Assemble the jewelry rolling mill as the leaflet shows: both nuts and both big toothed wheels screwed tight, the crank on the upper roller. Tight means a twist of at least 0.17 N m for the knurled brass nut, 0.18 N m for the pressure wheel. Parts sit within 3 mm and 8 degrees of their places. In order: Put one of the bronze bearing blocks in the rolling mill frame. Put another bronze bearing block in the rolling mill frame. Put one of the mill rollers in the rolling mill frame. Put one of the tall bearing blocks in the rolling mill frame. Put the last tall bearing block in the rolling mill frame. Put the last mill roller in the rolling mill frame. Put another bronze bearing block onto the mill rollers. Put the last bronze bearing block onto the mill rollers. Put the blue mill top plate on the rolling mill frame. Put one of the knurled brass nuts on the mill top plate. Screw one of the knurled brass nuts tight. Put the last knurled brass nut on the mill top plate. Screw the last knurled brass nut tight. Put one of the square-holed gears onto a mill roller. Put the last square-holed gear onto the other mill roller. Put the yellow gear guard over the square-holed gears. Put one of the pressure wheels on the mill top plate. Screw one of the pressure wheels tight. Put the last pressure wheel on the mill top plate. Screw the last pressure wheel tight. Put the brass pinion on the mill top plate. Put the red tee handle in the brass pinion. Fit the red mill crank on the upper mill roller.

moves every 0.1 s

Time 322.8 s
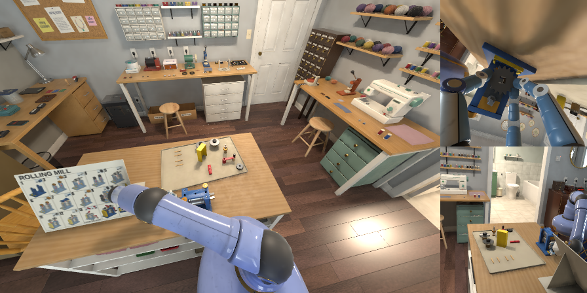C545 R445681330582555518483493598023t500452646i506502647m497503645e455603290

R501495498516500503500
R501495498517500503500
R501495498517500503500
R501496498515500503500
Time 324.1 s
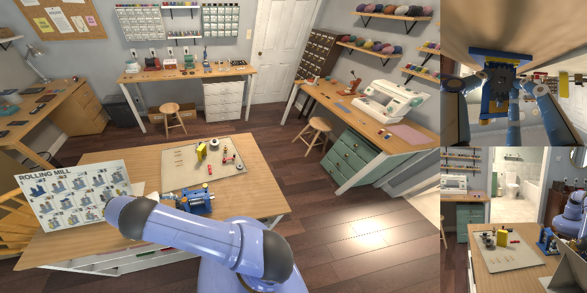C545 R447679330578551535485461591023t500452646i506502647m497503645e454595279

R507499502499500500500
R505499501499500500500
hold
R504499501
hold
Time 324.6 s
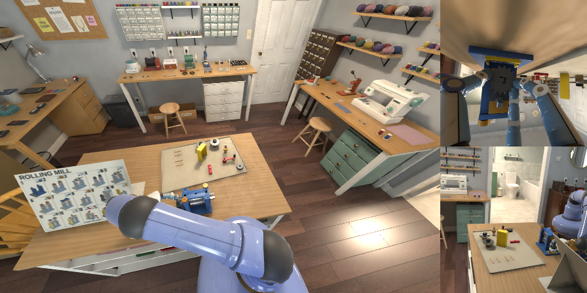C545 R448679330578552535485461591023t500452646i507502647m497503645e455594279

hold
R498499500m524485479
R492499499
R493499499
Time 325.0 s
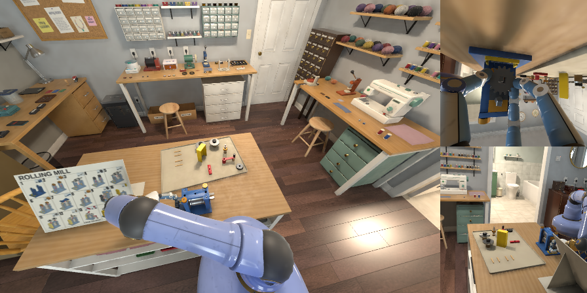C545 R445679329578552535485461591023t500452646i507502647m497503645e454595280

R497500499
hold
hold
hold
R499500500497500499500
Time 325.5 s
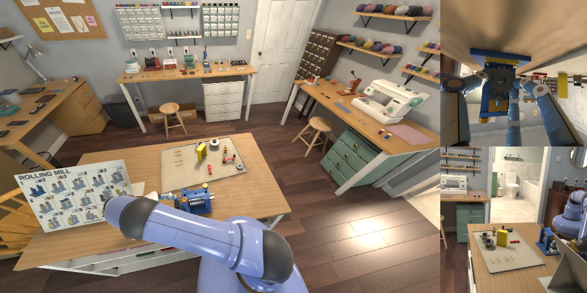C545 R445679329578552535485462591023t500452646i507502647m497503645e454596280

R499500501493500498500
R500501502489501497500
R500502502487501497500
R500502502488501497500
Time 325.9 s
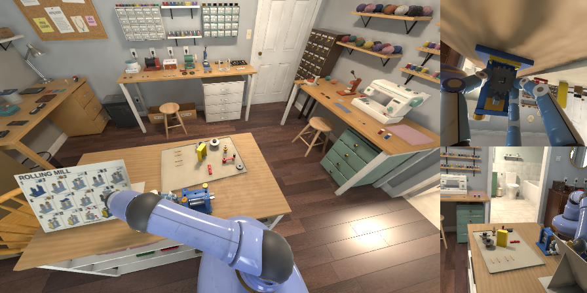C545 R445680330581553525484478596023t500452646i507502647m497503645e454599284

R500502501491501498500
R500501500495500499500
hold
hold
hold
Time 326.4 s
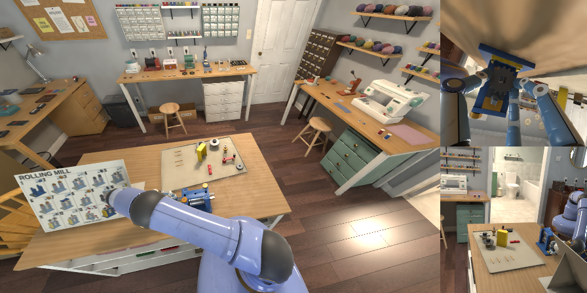C545 R445680330582553522484484597023t500452646i507502647m497503645e454601287

hold
R502499501500501499500
R504499501501501499500
R505499501501500499500
R505499501
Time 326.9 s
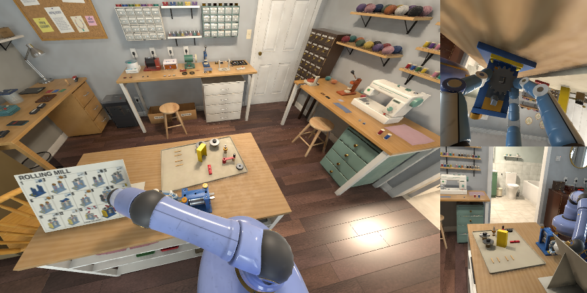C545 R446680330582552522485483597023t500452646i507502647m497503645e454601287

R506499501
R506500501
hold
R501499500
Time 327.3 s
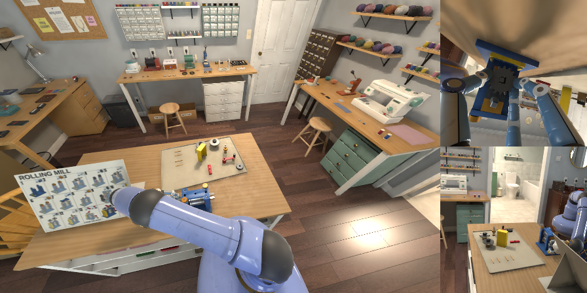C545 R448680330582552522485483597023t500452646i507502647m497503645e455599287

hold
hold
R505499501
R509499501
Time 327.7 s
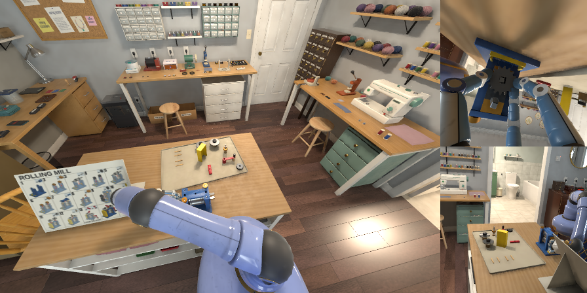C545 R450680331583552522485483597023t500452646i507502647m497503645e455598287

R510499501
R509499501
R506499501
hold
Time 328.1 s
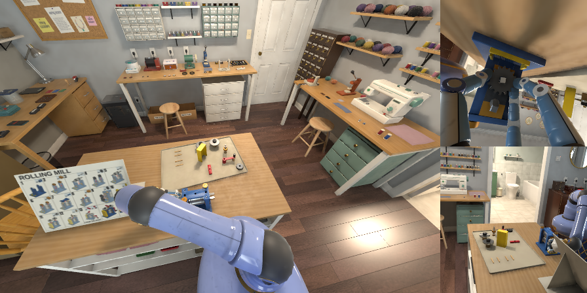C545 R452680331582552522485483597023t500452646i507502647m497503645e456595287

hold
Rt500483500i505505500m492504502
Rt500479498
Rt500479498m492504502
Rt500490498
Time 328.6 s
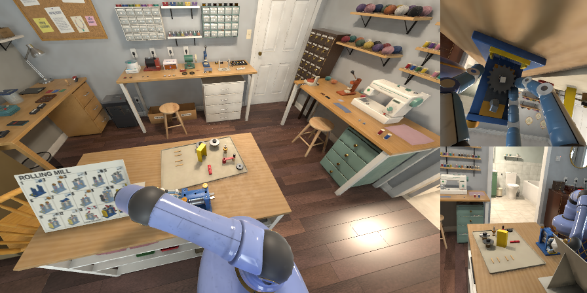C545 R452680331583552522485483597043t500434645i510506646m491505646e456595287

Rt500503500
Rt500508502m496502501
Rt500508502m495503501
Rm493504501
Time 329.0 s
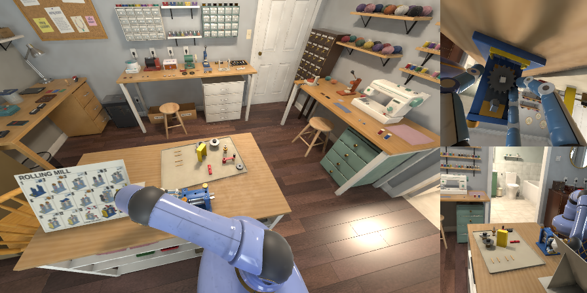C545 R452680331583552522485483597042t500438646i512507647m489506646e456595287

Rm493504502
Rt500501500
Rm494503503
Rm496501503
Rm498499503
R501498501m500498502
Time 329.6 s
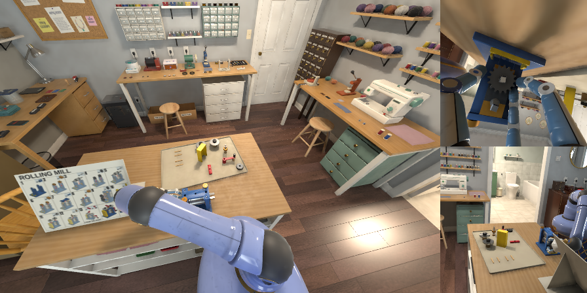C545 R452680331583552522485483597042t500440647i512507647m487508647e456595287

R499497501m500498502
R492493499m499498501
R483487496m499499500
R480472496499500501500m500501498
